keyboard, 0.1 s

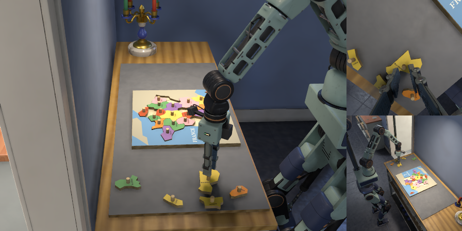R 134 773 889, 0 100 1, 47 -1 88, 25. Base. Camera 1650, 2 55 83, 100 -3 0

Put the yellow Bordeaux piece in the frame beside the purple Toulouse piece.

> f2
